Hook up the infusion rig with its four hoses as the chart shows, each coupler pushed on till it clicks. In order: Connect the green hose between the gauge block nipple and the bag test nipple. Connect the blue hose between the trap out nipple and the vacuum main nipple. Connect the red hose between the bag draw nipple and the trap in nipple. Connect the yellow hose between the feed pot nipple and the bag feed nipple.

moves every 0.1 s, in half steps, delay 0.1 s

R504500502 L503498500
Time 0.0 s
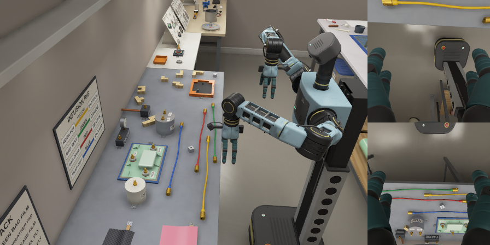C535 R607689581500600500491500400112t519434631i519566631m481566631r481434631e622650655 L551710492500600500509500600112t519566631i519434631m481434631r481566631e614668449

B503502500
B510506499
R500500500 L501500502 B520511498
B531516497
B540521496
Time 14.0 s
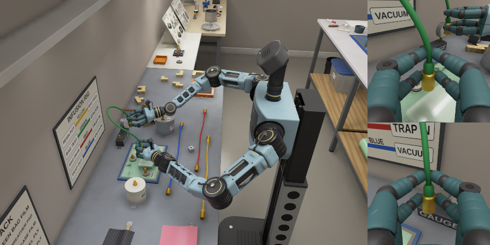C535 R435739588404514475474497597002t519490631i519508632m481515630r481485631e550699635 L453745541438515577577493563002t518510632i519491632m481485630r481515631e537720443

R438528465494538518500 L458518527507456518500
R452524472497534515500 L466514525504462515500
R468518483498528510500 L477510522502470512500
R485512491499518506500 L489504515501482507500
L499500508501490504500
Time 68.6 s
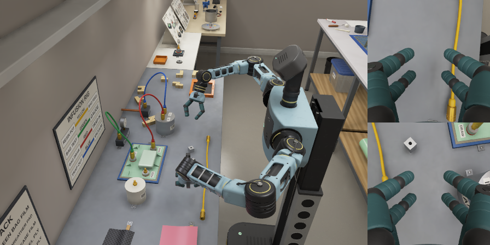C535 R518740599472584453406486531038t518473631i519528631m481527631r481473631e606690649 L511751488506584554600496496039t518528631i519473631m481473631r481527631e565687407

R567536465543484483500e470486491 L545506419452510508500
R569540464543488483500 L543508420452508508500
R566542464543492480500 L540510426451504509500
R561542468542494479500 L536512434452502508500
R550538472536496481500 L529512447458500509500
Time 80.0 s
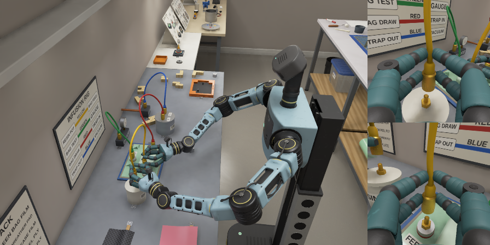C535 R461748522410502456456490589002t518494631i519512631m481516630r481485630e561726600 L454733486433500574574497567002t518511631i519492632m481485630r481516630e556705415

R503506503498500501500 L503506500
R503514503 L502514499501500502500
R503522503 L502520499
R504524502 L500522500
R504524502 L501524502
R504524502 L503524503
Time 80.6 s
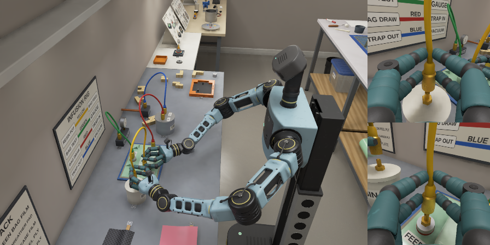C535 R461752522410501456456490589002t518494631i519512631m481516630r481485630e562728599 L453736485433499574574497567002t518511631i519492632m481485630r481516630e556707416

R503528503 L504528502
R504530502 L504530502
R501532502 L504534502
R501538502 L503538503
R501538502 L501538504
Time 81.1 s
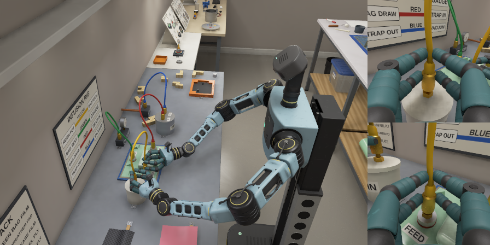C535 R461756522410500456456490589002t518494631i519512631m481516631r481485630e563731596 L454741485433498574574497567002t518511631i519492632m481485630r481515630e555709418

R501540502 L500542503
L500540503
R500534503 Lm500550450
R493504501500500500500 L493504501499500498500
hold
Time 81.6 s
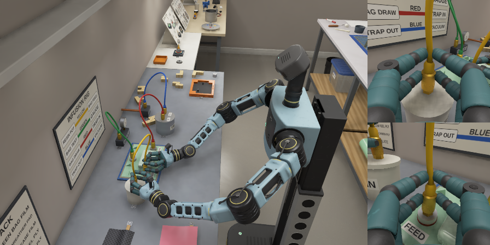C535 R461758522410499456456490589002t518494631i519512631m481516631r481486630e563731593 L454742485433496574574498567002t518511631i519492632m481485630r481515630e553711420

hold
L494506502
hold
L496506501500500500500
hold
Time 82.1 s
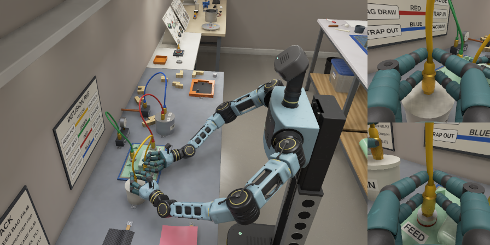C535 R461758522410499456456490589002t518494631i519512631m481516631r481485630e563732594 L453742485433497574574498567002t518511631i519492632m481485630r481515630e554711420

hold
R496504501501500494500 L496504501500500497500
R496502501 L496502501498500494500
R496502501501500494500
hold
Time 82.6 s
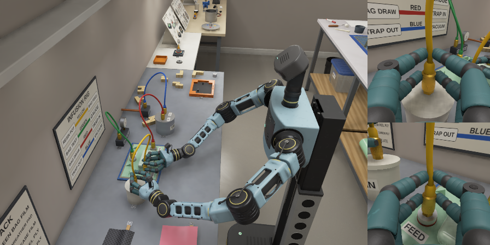C535 R461758522410501456456491589002t518494631i519512631m481516631r481485630e563732595 L453742485433498574574497567002t518511631i519492632m481485630r481515630e554710419

hold
hold
hold
hold
hold
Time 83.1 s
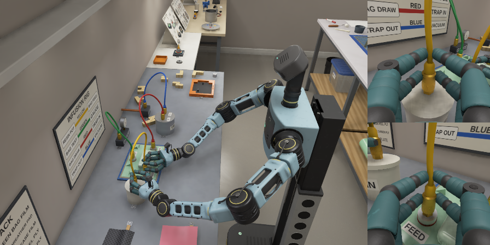C535 R461758522410502456456491589002t518494631i519512631m481516631r481485630e563731595 L453742485433499574574496567002t518511631i519492632m481485630r481515630e554710419

hold
Rt500536471i500451452m500451456r500546459 Lt500463471i500548449m500547457r500452456
Rt500517488i500469479m500468481r500530482 Lt500481487i500529477m500530481r500469481
Rt500490499i500501497m500498498r500500499 Lt500506498i500495497m500500498r500499498
Rt500480500i500515500m500511500r500488501 Lt500516500i500481500m500488501r500511501
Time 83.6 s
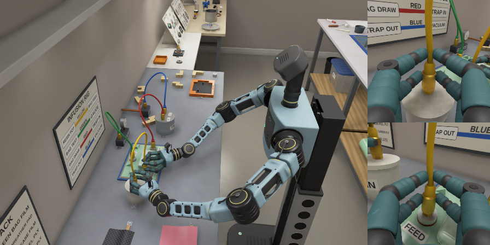C535 R461758522410502456456491589003t518493631i519512631m481516631r481485630e563731595 L453742485433499574574496567003t518512630i519492631m481485630r481516630e554710419

Rt500478500i500519500m500513500r500487501 Lt500518501i500478500m500486501r500512500
Rt500485501i500518501m500514501r500488501 Li500481501m500486502r500512501
Rt500495501i500507501m500506501r500495501 Lt500504500i500492500m500494500r500506500
Ri500501500m500501500r500499500 Lt500499500i500499500m500499500r500501500
R514494507t500502500i500498500r500501500 L510494497
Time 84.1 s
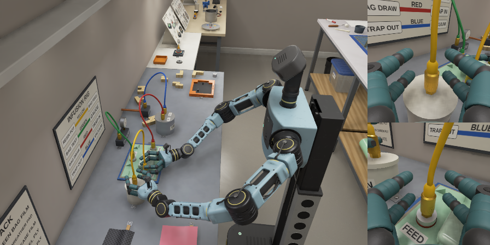C535 R460758522410502456456491589041t518471631i519529631m481529631r481471631e563732595 L452743485433499574574496567041t518529631i519472631m481471631r481529631e554710419

R523492512 L517494486r500498500
R542488523m500499500r500501500 L531488469
R565480532500498500500 L550480451
R585470544e532490590 L566472433
R599462551498494501500e543484599 L576466422501498502500
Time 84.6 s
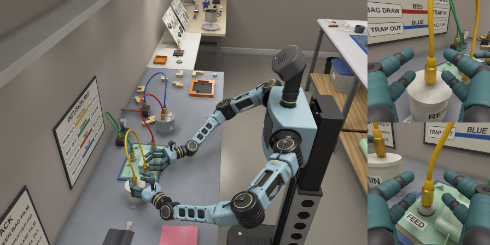C535 R467756525410502456456491589038t518473631i519528631m481527631r481472631e565732602 L458741479432500574574496568038t518527631i519473631m481472631r481527631e558708414

R596462551498494504500e545480593 L572466423503498503500
R580468543498492504500 L559470433503496503500
R555476530498494504500 L540478454
L521488475
R512494508
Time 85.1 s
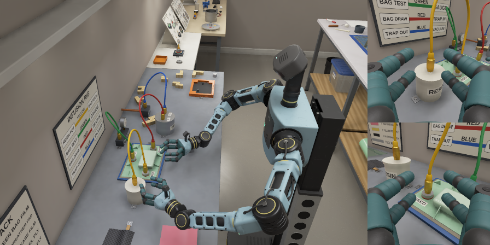C535 R483750533412501453453491588038t518473631i519528631m481527631r481473631e574728620 L470735466431498572572497569038t518527631i519473631m481472631r481527631e572702404

hold
R503498503
hold
hold
hold
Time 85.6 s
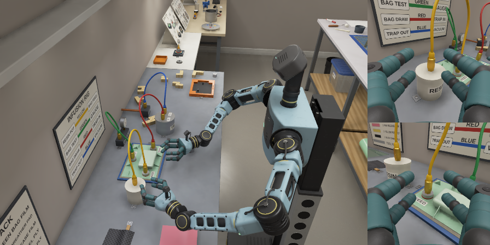C535 R485749534412500452452491587038t518473631i519528631m481527631r481473631e575728621 L470735464431498572572497569038t518527631i519473631m481472631r481527631e573701403

hold
hold
hold
hold
hold
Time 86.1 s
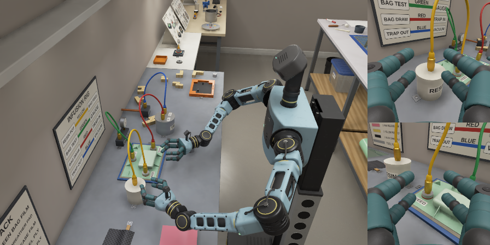C535 R485749534412500452452491587038t518473631i519528631m481527631r481473631e575728621 L470735464431498572572497569038t518527631i519473631m481472631r481527631e573701403

done
